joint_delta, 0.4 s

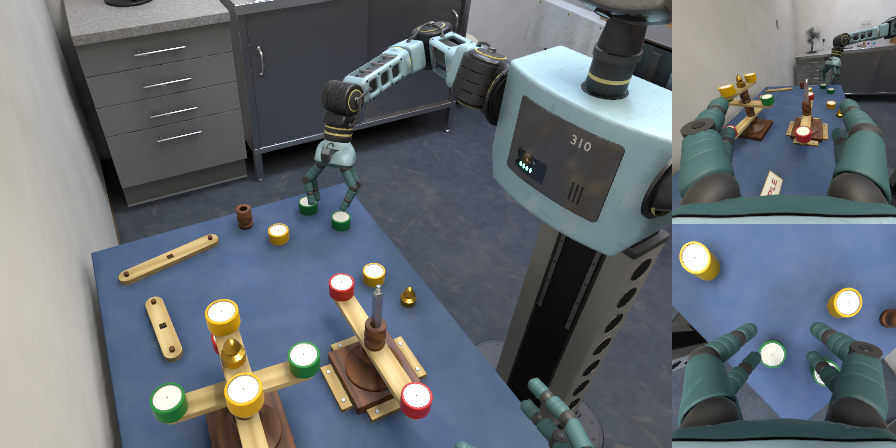R joints 106 118 -116 135 -95 65 -116, 337 -363 89, 30 25 -92, 68 -74 2, 55, tips 18 -35 131, 19 35 131, -19 35 131, -19 -35 131. L joints 24 52 -4 81 136 -87 8, 497 277 260, 16 -99 -7, -98 -15 -13, 112, tips 19 66 131, 19 -66 131, -19 -66 131, -19 66 131. Torso joints 667. Base. Camera 802 441 808, -39 -65 -65, -85 52 -1

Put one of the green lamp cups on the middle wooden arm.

R455534492491507509379501i500500500m500500500r500500500 L501500499499499500500500 B500500500
